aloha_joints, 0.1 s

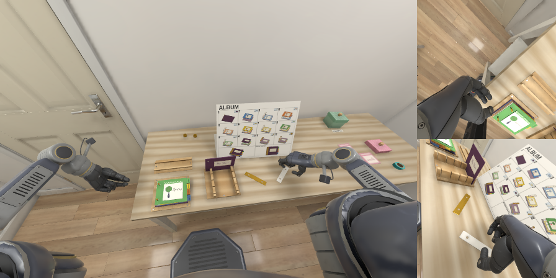R joints 100 68 -105 82 106 -56 -71, 373 -438 48, 0 0 -100, 74 68 0, 18, tips 17 24 106, 17 70 107, 6 43 74, -10 40 66, -21 39 60. L joints 79 71 -98 83 96 -85 86, 394 313 99, -16 -86 -48, -2 -49 87, 12, tips 15 -33 124, 23 -61 125, 6 -60 125, -10 -40 66, -21 -39 60. Torso joints 619. Base. Camera 108 -10 676, 63 -8 -77, -13 -99 0
[1.378, 1.233, -1.704, 1.448, 1.667, -1.486, 1.503, 0.13, 0.015, -0.033, 0.124, 0.023, -0.061, 0.125, 0.006, -0.060, 0.125, -0.010, -0.040, 0.066, -0.021, -0.039, 0.060, 1.749, 1.192, -1.825, 1.436, 1.847, -0.981, -1.231, 0.19, 0.017, 0.024, 0.106, 0.017, 0.070, 0.107, 0.006, 0.043, 0.074, -0.010, 0.040, 0.066, -0.021, 0.039, 0.060, 0.619, 0.000, 0.000, 0.000]

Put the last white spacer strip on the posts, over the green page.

[1.379, 1.234, -1.703, 1.451, 1.668, -1.486, 1.504, 0.13, 0.015, -0.034, 0.124, 0.023, -0.061, 0.125, 0.006, -0.060, 0.125, -0.010, -0.040, 0.066, -0.021, -0.039, 0.059, 1.748, 1.160, -1.845, 1.425, 1.815, -0.942, -1.229, 0.19, 0.016, 0.024, 0.106, 0.017, 0.071, 0.107, 0.006, 0.043, 0.074, -0.010, 0.040, 0.066, -0.021, 0.039, 0.060, 0.619, 0.000, 0.000, 0.000]
